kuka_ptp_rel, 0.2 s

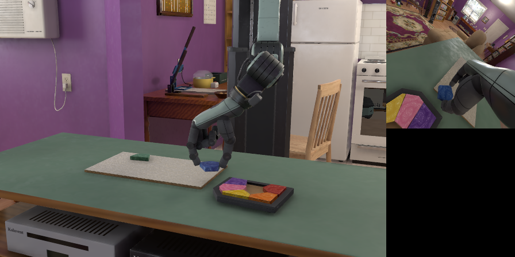R joints 9 27 69 -39 -96 89, 623 -222 67, -1 -3 -100, -21 -98 3, 29, tips 20 22 149, 19 88 150, 8 53 76, -14 51 68. Torso joints 748. Base. Camera 1691 -251 389, -98 -1 -22, -1 100 0

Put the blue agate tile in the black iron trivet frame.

PTP_REL {A1 -1.18, A2 -3.26, A3 5.18, A4 0.67, A5 6.97, A6 -11.75}
GRIP(14.7)
